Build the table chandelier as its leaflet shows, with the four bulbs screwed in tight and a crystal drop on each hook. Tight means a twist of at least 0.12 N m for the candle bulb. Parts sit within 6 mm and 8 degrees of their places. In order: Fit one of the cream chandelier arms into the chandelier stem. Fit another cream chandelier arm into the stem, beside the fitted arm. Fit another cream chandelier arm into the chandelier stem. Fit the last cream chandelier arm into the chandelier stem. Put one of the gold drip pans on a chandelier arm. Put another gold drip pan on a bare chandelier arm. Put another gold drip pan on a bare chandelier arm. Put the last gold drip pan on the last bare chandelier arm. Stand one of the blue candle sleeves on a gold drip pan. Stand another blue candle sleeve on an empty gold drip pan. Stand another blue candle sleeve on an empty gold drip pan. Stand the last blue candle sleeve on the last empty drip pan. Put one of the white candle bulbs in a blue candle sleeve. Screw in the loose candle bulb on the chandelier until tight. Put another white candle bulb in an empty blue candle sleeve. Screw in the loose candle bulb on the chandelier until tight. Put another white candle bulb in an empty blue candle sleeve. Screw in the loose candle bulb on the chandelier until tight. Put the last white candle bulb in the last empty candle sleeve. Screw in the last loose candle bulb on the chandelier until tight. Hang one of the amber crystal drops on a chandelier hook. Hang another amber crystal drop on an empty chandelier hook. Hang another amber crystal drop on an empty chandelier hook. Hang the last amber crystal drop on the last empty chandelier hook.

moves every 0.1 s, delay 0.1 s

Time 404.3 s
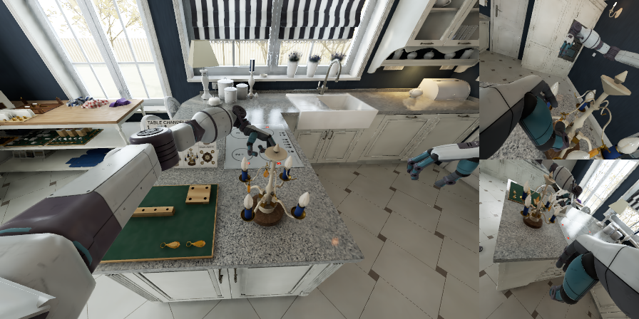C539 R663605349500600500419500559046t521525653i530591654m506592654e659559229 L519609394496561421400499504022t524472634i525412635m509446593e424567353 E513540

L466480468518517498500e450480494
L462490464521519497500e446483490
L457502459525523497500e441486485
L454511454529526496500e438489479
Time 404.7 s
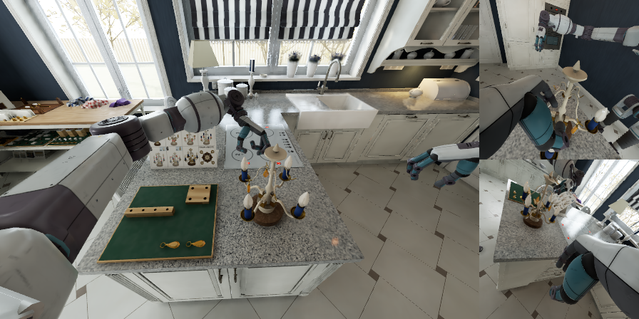C539 R663605348500600500419500559046t521525653i530591654m506592654e658559229 L504603382481581444404497528022t524472634i525412635m509446593e402560350 E513540

L453520452529528496500e439494475
L453524453526529496500e444497472
L453531455519530496500e452503473
L454535457513531496500e458508473
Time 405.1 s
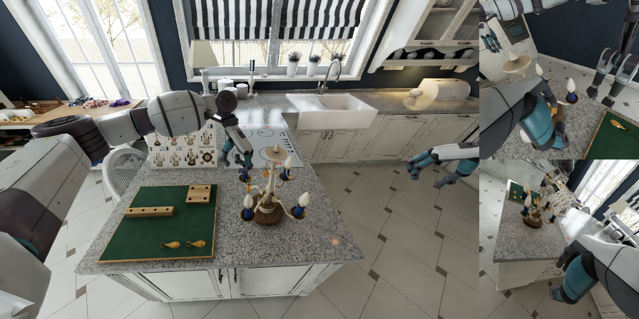C539 R663605349500600500419500559046t521525653i530591654m506592654e659559230 L482613364474596493424484563022t524472634i525412635m509446593e379558340 E513540

L455538460505531496500e464512475
L455538462499531496500e469513475
L455539463495530495500e472514475
L455540464492528493500e472513474
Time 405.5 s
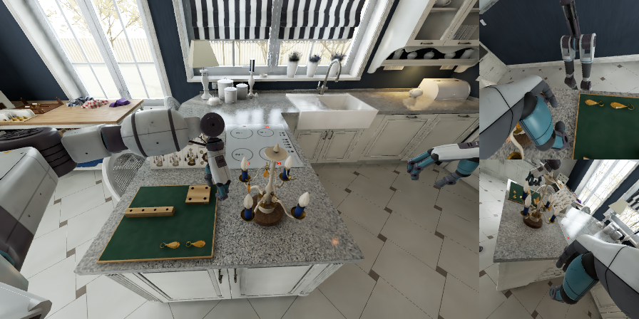C539 R663605349500600500419500559046t521525653i530591654m506592654e658559229 L463629349480598506456485589022t524472634i525412635m509446593e365563329 E513540

L455542465492525492500
L454543466492523491500
L454542467495521491500
L456542468496518492500
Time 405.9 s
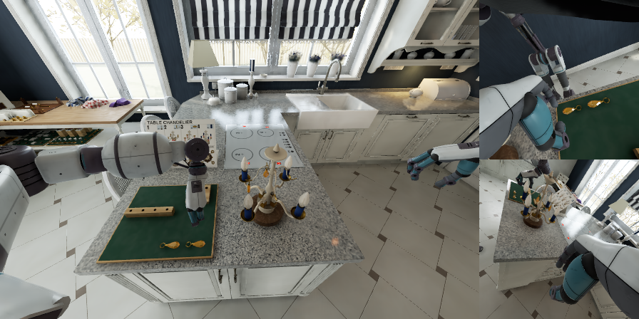C539 R663605348500600500419500559046t521525653i530591654m506592654e658559229 L447643337492600502483497599022t524472634i525412635m509446593e352567316 E513540

L460539471498511494500
L466536475499506497500
L474529481
L483522487e492498489
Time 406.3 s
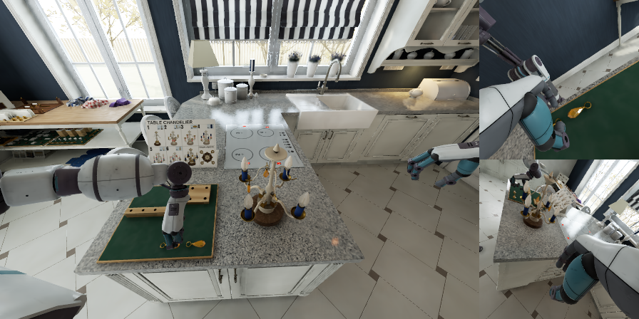C539 R663605348500600500419500559046t521525653i530591654m506592654e659559229 L432659326500600500498500600022t524472634i525412635m509446593e343569306 E513540

L491512493
hold
hold
L500500500
